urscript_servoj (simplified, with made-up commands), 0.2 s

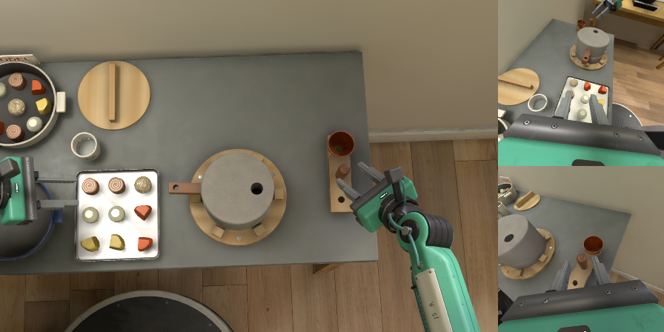R joints 12 62 -34 96 -83 35 -52, 568 -371 100, 50 57 -66, 75 -66 0, 42. L joints -3 41 -22 126 65 -60 144, 423 136 160, 26 -72 -64, -94 -34 0, 34. Torso joints 777. Base. Camera 278 -223 1348, 21 4 -98, 20 -98 0
right: servoj([0.2020, 1.0833, -0.5873, 1.6677, -1.4411, 0.6137, -0.9017])
right: rq_move(157)
left: servoj([-0.0459, 0.7131, -0.3793, 2.2025, 1.1283, -1.0415, 2.5143])
left: rq_move(176)
set_torso([0.777])
set_base([0.000, 0.000, 0.0000])

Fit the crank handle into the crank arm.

right: servoj([0.2188, 1.0644, -0.6004, 1.6604, -1.4672, 0.6097, -0.8821])
left: servoj([-0.0447, 0.7126, -0.3800, 2.2017, 1.1283, -1.0424, 2.5146])
set_base([0.000, 0.000, -0.0001])
